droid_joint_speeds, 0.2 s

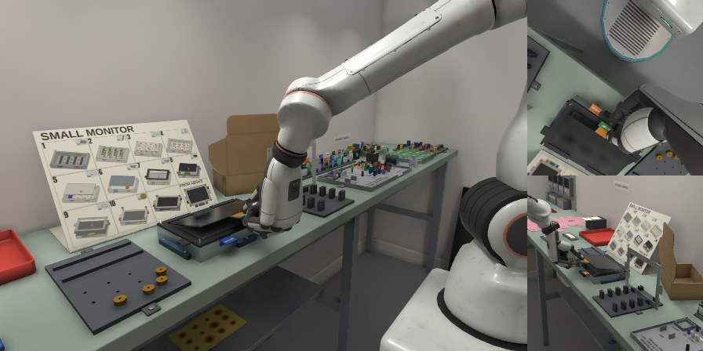R joints -30 -13 134 -33 44 -147, 511 145 79, 89 0 -46, -46 0 -89, 0, tips 22 58 176, 34 75 178, 10 75 178, -14 61 80, -31 59 72. Torso joints 405. Base. Camera 30 610 339, 66 -71 -25, -73 -68 -2

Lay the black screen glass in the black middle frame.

[0.09, 0.20, -0.12, 0.28, 0.14, -0.36, 1.00, 0.000, 0.000, 0.000, 0.000, 0.000, 0.000, 0.000, 0.000, 0.000, 0.000, 0.000, 0.000, 0.000, 0.000, 0.000, 0.000, 0.000, 0.000, 0.00]
